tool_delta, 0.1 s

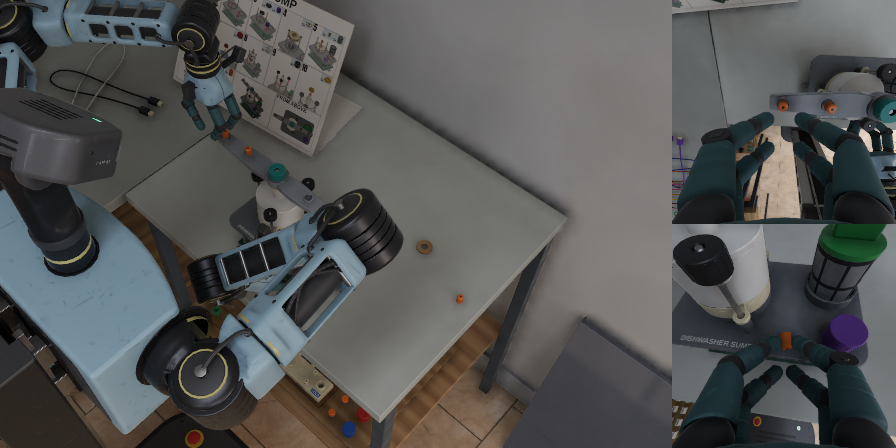R -112 1150 749, 41 70 58, 82 0 -57, 8, tips 19 -9 132, 19 15 133, -19 10 131, -19 -9 131. L -226 972 943, 0 100 0, 75 0 -66, 20, tips 19 19 131, 19 -18 131, -19 -18 131, -19 18 131. Base. Camera 1230, 0 81 59, 100 0 0

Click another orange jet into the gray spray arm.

R499499502500499500492t500501499i500496498m500496500r500504500 L501500500500500500501t500499500i500500500m500500500r500500500 B500500500
